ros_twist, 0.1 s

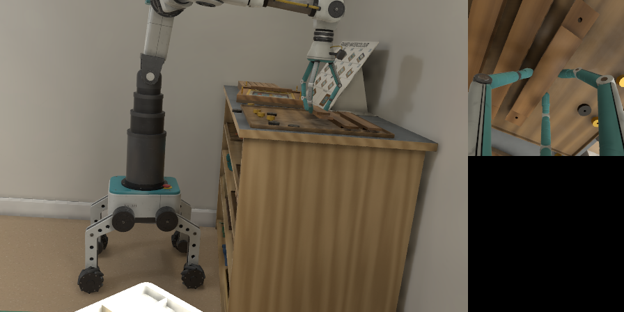R 478 -607 842, 0 0 -100, -99 16 0, 49, tips 0 -32 200, 25 16 199, -26 15 200. Base. Camera -105 -1951 1016, 24 94 -23, 97 -22 8

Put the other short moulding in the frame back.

twist: {linear: {x: 0.001, y: 0.035, z: 0.104}, angular: {x: 0.00, y: -0.02, z: 0.09}}
gripper: {position: 0.034}
thumb: {thumb_x: 0.000, thumb_y: 0.000, thumb_z: 0.000}
index: {index_x: 0.000, index_y: 0.000, index_z: 0.000}
middle: {middle_x: 0.000, middle_y: 0.000, middle_z: 0.000}
cmd_vel: {linear: {x: 0.000, y: 0.000}, angular: {z: 0.00}}
